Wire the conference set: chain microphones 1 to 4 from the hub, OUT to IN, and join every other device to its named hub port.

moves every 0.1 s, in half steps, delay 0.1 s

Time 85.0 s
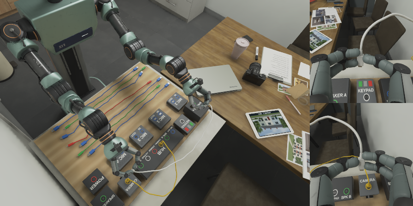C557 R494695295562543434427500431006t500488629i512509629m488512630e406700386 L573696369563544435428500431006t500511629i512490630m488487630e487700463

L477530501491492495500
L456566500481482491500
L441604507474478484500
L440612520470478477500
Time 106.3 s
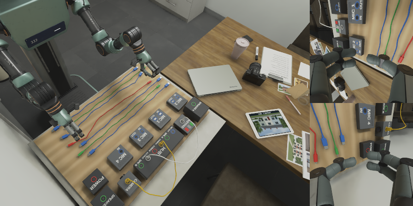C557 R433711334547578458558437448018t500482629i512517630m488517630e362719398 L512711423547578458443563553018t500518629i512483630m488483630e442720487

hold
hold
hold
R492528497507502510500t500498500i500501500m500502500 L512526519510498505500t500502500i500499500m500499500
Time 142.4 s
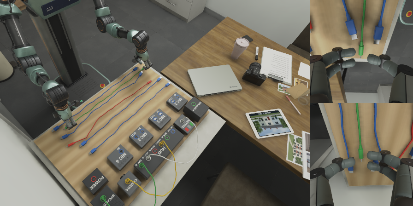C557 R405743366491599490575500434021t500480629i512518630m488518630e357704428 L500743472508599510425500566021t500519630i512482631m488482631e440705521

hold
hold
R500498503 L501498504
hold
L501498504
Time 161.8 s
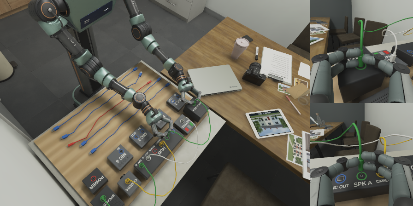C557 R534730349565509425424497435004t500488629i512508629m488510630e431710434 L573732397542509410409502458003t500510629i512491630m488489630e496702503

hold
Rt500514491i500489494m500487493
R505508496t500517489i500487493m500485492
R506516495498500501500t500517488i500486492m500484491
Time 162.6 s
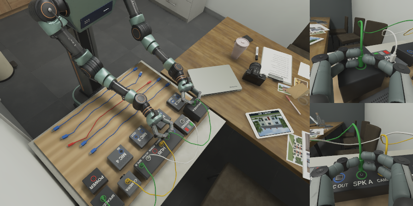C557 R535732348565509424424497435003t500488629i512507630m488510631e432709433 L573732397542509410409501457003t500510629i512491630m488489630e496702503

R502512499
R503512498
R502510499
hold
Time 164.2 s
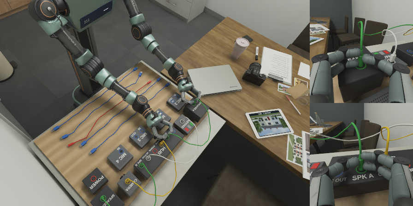C557 R535737348565510424424497435003t500489629i512507629m488510630e433708431 L573732398543509410410502457003t500510630i512491630m488489631e496701503

hold
L498534504
R498538501
R498532501502500503500 L498526504502500503500
R498524501501500502500 L500518503500500503500
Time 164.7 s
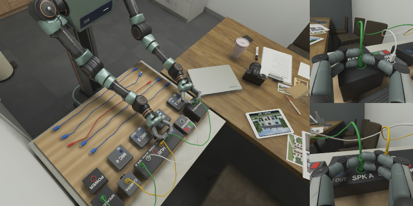C557 R535737348565510425424497435003t500489629i512507629m488510630e433708431 L573732398543509410410502457003t500510630i512491630m488488631e496701503

R500516500500500500500 L498510501498500501500
R500508500499500498500t500517488i500486492 L498502501499500498500t500482487m500517490
R500506500t500512492i500491495m500489494 L500500500t500488491i500510494m500512493
R500504500t500502497i500501499m500499498 Lt500499496i500500498m500503497
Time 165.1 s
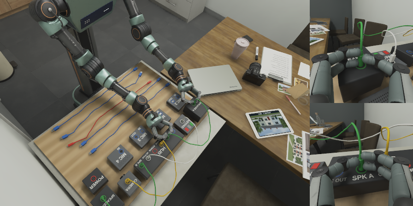C557 R535737348565508424424498435003t500489629i512507629m488510630e432709432 L573732398542508410409501458003t500510630i512491630m488489631e495703504

R501504502498498501500t500495500i500508501m500506500 L498498501498500501500t500507500i500493500m500496499
Rt500494501i500509501m500507500 L498500501t500508500i500492501m500494500
R500502500500500500500t500493502i500509502m500506501 Lt500507501i500492501
R497496502t500497501i500505501m500505501 Lt500503501i500497501m500496501
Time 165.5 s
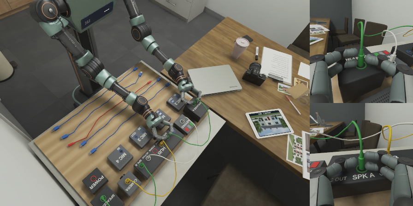C557 R536738348565509425425497434013t500484629i512515630m488514630e432709432 L573732397542508410409500458014t500516629i512485630m488485630e495703504

R490492507i500502500 L494492509
R487490512m500503501 L492490516m500498500
R483488518i500499500m500500501 L488488524t500499500m500499500
R480482523497498500500m500499500 L485482529500500497500m500501500
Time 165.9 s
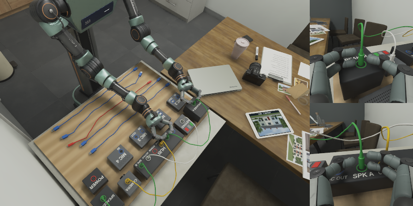C557 R534736350565509424424497435019t500482629i512518631m488519631e430711434 L572731400542508410409500458018t500518630i512483631m488482631e492706506

R469456529483492501500m500498500 L484460542501498482500
R459432531466484505500 L485438557503496465500
R453434528455474517500 L486434568511500452500
R456446521453468528500 L489444571521506449500
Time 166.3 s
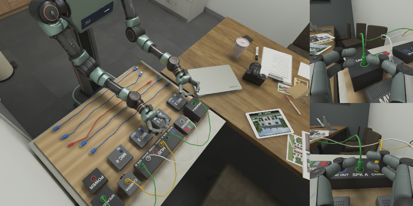C557 R527726355573498431432480429018t500482629i512517631m488517631e419717440 L569721410544502410412521457017t500517630i512483631m488483631e483714515

R461460515454466535500 L494458568530514450500
R467464513456464538500 L497466565535518451500
R470470513460460543500 L497472562540520454500
R474472512464462545500 L498476557543520457500
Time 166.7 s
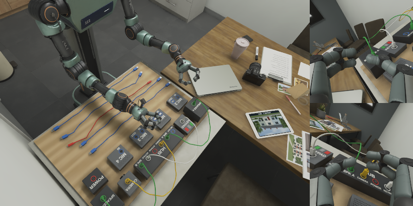C557 R521720358586500449457447427018t500482629i512517631m488517631e408720437 L568715422537508408421555473017t500517630i512483631m488483631e483717523

R477474513466464548500 L498480557547522462500
R477478513468464550500 L498482557550520467500
R474478512471466555500 L496484561554518472500
R471482515474472555500 L496488564555512476500
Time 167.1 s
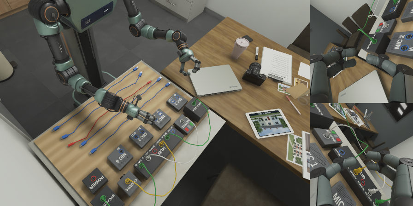C557 R516716361593522470498422437018t500482629i512517631m488517631e400719427 L568712434529532410436577506017t500517630i512483631m488483631e489717532

R466480518475478559500 L495488572559506478500
R461482522477482563500 L494490578561498484500
R454484525481490565500 L493498583561490491500
R447490530487498562500 L491506584558480496500
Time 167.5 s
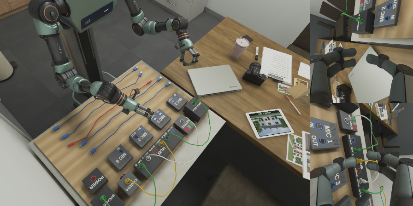C557 R507713365578558476544422455018t500482629i512517631m488517631e403715419 L567711451534565432447573543017t500517630i512483631m488483631e494715533

R444498532494508558500 L491512577550474502500
R445508534498514554500 L491518567542472506500
R458524527503516543500 L494528548532474509500
R473530521505514534500 L496530528523478507500
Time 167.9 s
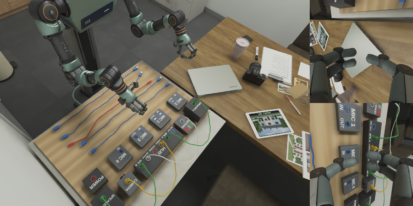C557 R497714370553579470565439454018t500482629i512517631m488517631e412715423 L566714465541581459438558552017t500517630i512483631m488483631e492715529

R486526511505510519500 L497522512514486505500
hold
hold
hold
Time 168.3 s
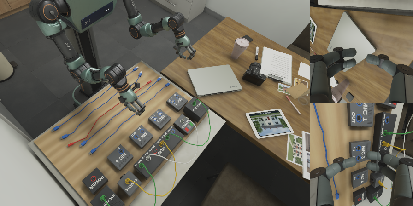C557 R494718372542585469568448449018t500482629i512517631m488517631e418715429 L565718467542585469432552551017t500517630i512483631m488483631e489715524

R500498503
hold
L500500500
L500500500
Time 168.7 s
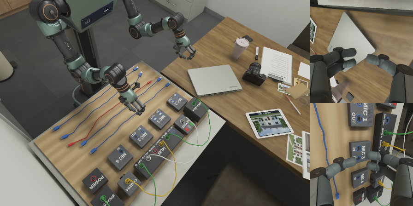C557 R495718372542585469568448449018t500482629i512517631m488517631e418715429 L565718467542585469432552551017t500517630i512483631m488483631e489715524

hold
L498500501
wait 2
B497498499
B490491496
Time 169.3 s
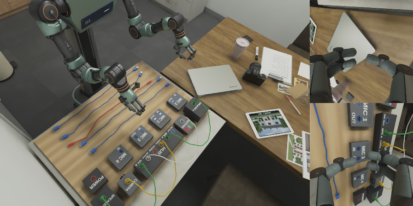C557 R495718372542585469568448449018t500482629i512517631m488517631e418715429 L566718467542585469432552551017t500517630i512483631m488483631e489715524

B479481492
R492496499500500500500 B468470489
B458463486
R489496499 B454459484
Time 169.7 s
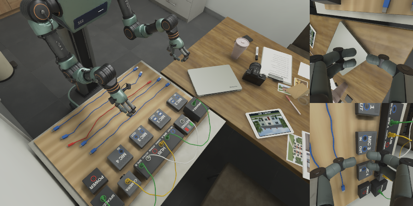C557 R480719369540586468568448447018t500482629i512517631m488517631e407715428 L553719463541585468433552553017t500517630i512483631m488483631e480715522

B453458483
B457461484
B461465486
B469473489
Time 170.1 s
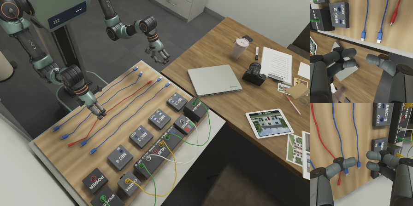C557 R444719363539586466565448444018t500482629i512517631m488517631e372715426 L522718453540585466436552556017t500517630i512483631m488483631e450715516

B480482493
hold
hold
hold
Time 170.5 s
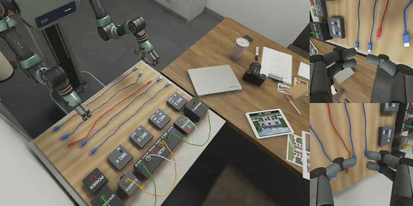C557 R434718362539585466564448443018t500482629i512517631m488517631e364715426 L513718451540585465437553557017t500517630i512483631m488483631e443715515

hold
hold
hold
hold
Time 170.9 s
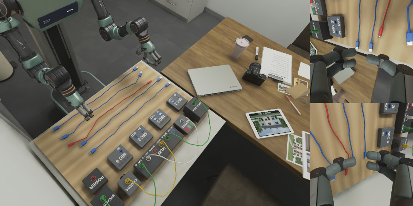C557 R436718363539585465564448443018t500482629i512517631m488517631e365715426 L515718452539585465437552557017t500517630i512483631m488483631e444715515

hold
hold
hold
hold
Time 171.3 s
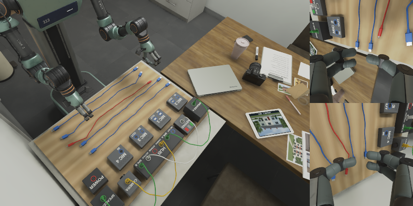C557 R436719363539586466564448443018t500482629i512517631m488517631e364715426 L515719451539585465437552557017t500517630i512483631m488483631e443715515

R473514476501504510500t500498500i500502500m500502500 L489524488508500509500t500502500i500498500m500498500
R449536449503510521500 L481552474519502521500
R430558426513518535500t500499500 L479568465533502527500
R425570417523524544500 L480570466543504529500
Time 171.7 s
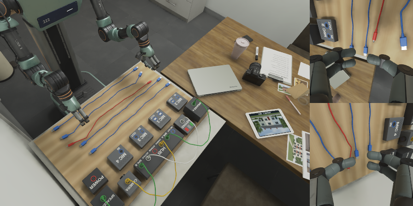C557 R429723356529589465566455440021t500480630i512518631m488518631e362714421 L512725448531591472433541561020t500519630i512482631m488482631e443714511

R434572427532528544500 L486566475545506529500
R452566447535526538500 L491556484541506522500
R470556470531520528500 L495546494533506516500
R484544485523514520500 L496538498524506511500
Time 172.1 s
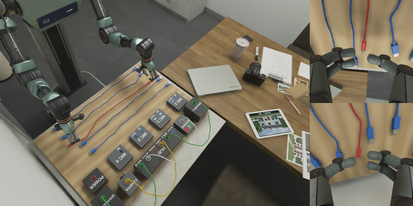C557 R416738342496599485562490422021t500480630i512519631m488519631e364706407 L509739444513599501431508572021t500519630i512481631m488481631e447706498

R492526497511508509500 L499522501513504505500
hold
hold
hold
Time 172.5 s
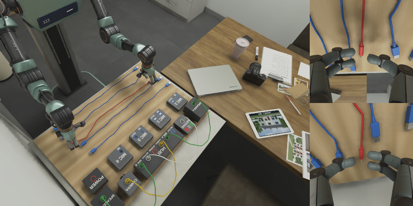C557 R415743341490599492558500418021t500480630i512519631m488519631e367701403 L509743444510599509432500573021t500519630i512481631m488481631e449702494

R501498501500500500500 L499498501
hold
R500510500500504500500 L500512500
R499532499500510500500 L500534500
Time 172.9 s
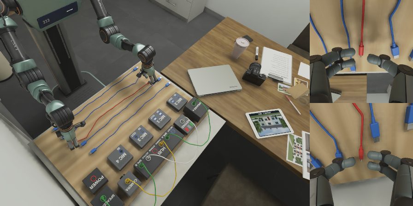C557 R415743341490599493558500418021t500480630i512519631m488519631e368701403 L509743444510599509432500573021t500519630i512481631m488481631e449702494

R497542500500510500500 L500544500
R500536500500506500500 L501536501
R500522503t500502499i500499499m500498499 L501522501t500498499i500501499m500501499
R500512503t500506498i500495498m500495498 L500514503t500494497i500505498m500505498
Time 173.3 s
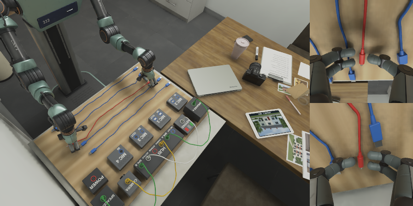C557 R415751341489599494553501415021t500481629i512519631m488518631e368701403 L510751443510599509432500573021t500519630i512481631m488481631e449703495

R500506503t500505500i500495500m500495500 L499508501t500495500i500505500m500505500
R499502501m500496501 L497504503
Rt500502501i500496501m500496501 Lt500498501i500504501m500504501
Rt500497501i500496501m500495500 Lt500503500i500505500m500505500
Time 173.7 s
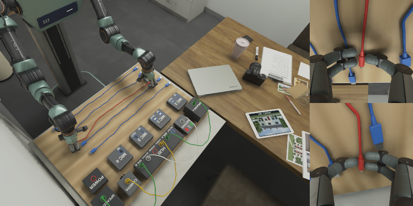C557 R415752341489599493553500415011t500486629i512514630m488514631e368701404 L510752443510599508432501573012t500514629i512484630m488486630e449703495

R500502503t500497500i500496500m500495499 Lt500503500m500505500
Ri500495501m500495500 Li500505500m500505500
R498502504m500501500 Lm500499500
Ri500496501m500501500 Li500504501
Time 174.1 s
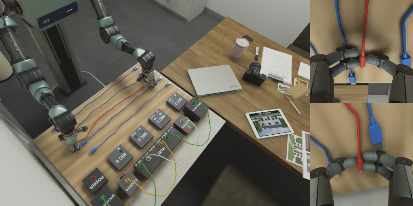C557 R415752340489599493553500415009t500483629i512510630m488509631e368701403 L510752443510599508432501573010t500517629i512488630m488491631e449703495

Ri500495500 Li500504501m500498500
Rt500502500i500499500m500499500 Li500505500
Rt500507498i500497499m500495498 Li500505500
Rt500511494i500494496m500492495 Li500505500
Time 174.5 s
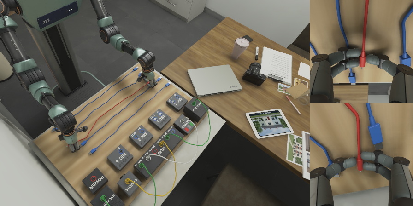C557 R415752341489599493553500415008t500484629i512507630m488509631e368701403 L510752443510599508432501573010t500517629i512492630m488489631e449703495

Rt500513493i500491495m500490494 Li500504500
Rt500512493m500489494 Li500505500
Lt500498500i500500501
Ri500491495 Lt500493497i500503498m500504498
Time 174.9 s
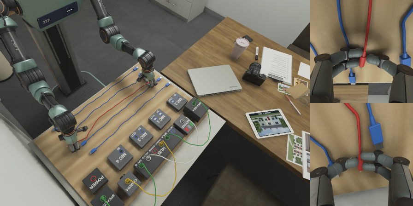C557 R415752341489599493553500415004t500487628i512507629m488508630e368701404 L510752443510599508432501573008t500517630i512495630m488489631e449703495

Rt500512493 Lt500488494i500507496m500508496
Lt500486492i500510494m500511494
hold
hold
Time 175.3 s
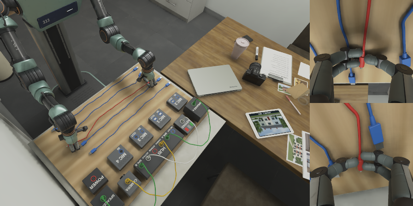C557 R415752341489599493553500415004t500487629i512507629m488508630e368701404 L510752443510599508432501573004t500513628i512494630m488490630e449703495

R500478506 L497478503
R503454506499502499500 L496454498497494500500
R510428508489512491500t500511494i500491496m500490495 L495430494485480495500
R512418510478526482500t500509495i500493497m500492496 L496424493475466490500
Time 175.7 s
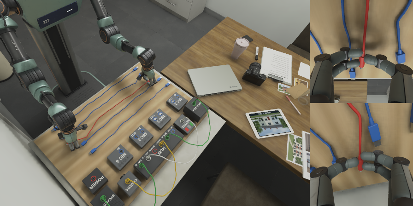C557 R416745341491599491551497414004t500487629i512507630m488508630e367702404 L509745442511599505428504569004t500513628i512494630m488490630e448703495

R519414512470536473500 L498424491465454486500
R528418510468542464500m500491496 L502428487460446485500
R535426506471544459500t500510495i500492496 L506434483455444487500
R540432502475544455500m500491495 L511438479455446489500
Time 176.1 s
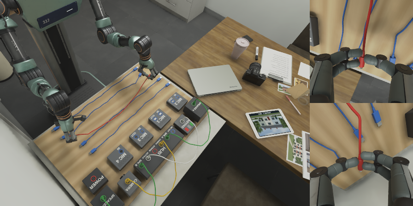C557 R421730343506596473525472407004t500487629i512507630m488508631e364706408 L509732440521597487412524541004t500513628i512494630m488490630e444706497

R547438498480542451500m500491495 L518442475454448491500
R555438496481542447500 L524442473451446491500
R563444492486538446500 L531444472451450493500
R573444485490536441500 L537444466448450496500
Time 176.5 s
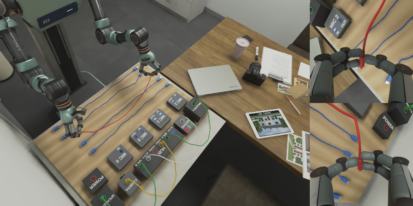C557 R432717341528585455485458411004t500487630i512507631m488508631e364709412 L514720434536587467407537495004t500513628i512494630m488490630e441708499

R583448478494532440500t500510494m500490495 L550446460445454499500
R595448473497530438500m500491495 L562446452442454499500
R606452468500526438500t500511493i500491495m500490494 L579446444442458499500
R617454462501522442500t500512493i500490495m500489494 L591448436442460499500
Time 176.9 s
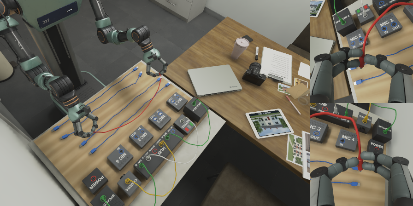C557 R450707336548567444449469419003t500487630i512507631m488508631e369708415 L525709424551570450416528453004t500513628i512494630m488490630e444708500

R624460458502516449500t500513492i500489494m500488493 L605452431448466499500
R621468458503510459500 L608460429456474499500
R611474459504506466500 L606466436465482497500
R600478461504504475500t500514492 L598474441473488497500
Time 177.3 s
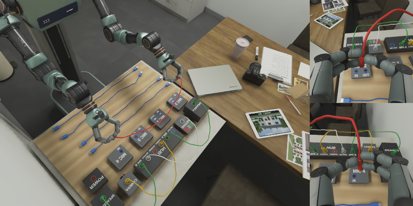C557 R475699327562550440434491425003t500487630i512506631m488508631e381700413 L547699410563551442429508430004t500513628i512494630m488490630e455700496

R577484468501500483500 L577482457482492498500
R556488479501498489500 L555486469489494499500
R529494490 L528492486
Rt500512492i500490494m500488493 L507494496499500499500
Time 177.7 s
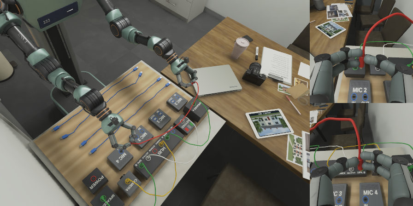C557 R491696321567544440433501425003t500487630i512506631m488508631e392685407 L563696401567544440433499425004t500513628i512494630m488490630e467685490

Rt500510494i500492496m500490495 L497498503
hold
Ri500492495
hold
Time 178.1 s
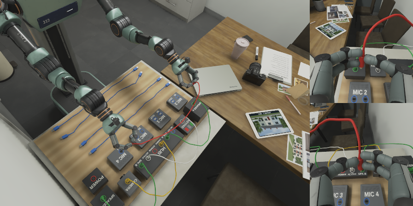C557 R491696321567544440433500425003t500487630i512506631m488508632e392685407 L563696401567544440433500426004t500513628i512494630m488490630e467685491

hold
R496500501 L496498504
hold
L497498503
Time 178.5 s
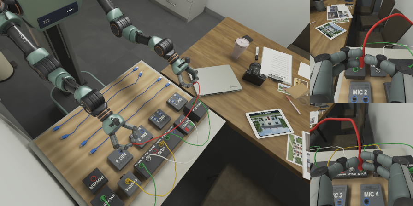C557 R491697321567544440433500425003t500487630i512506631m488508632e392685407 L563696401567544440433500426004t500513628i512494630m488490630e466685491

hold
hold
hold
B503497497
B511488488
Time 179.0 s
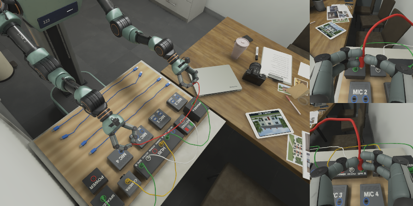C557 R491697321567544440433500425003t500487630i512506631m488508632e392685407 L563696401567544440433500426004t500513628i512494630m488490630e466685491

B523476476
B532465467
B537460462
B536461463
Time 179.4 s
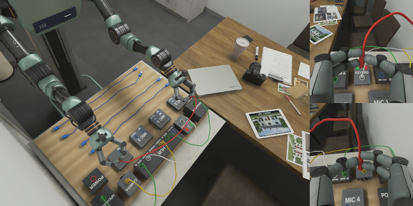C557 R475698294562544435427500431003t500487630i512506631m488508632e383685388 L553697367561544434427500432004t500513628i512494630m488490630e465685465

R497490509499500499500 B531468468
B520479479
R500490516
hold
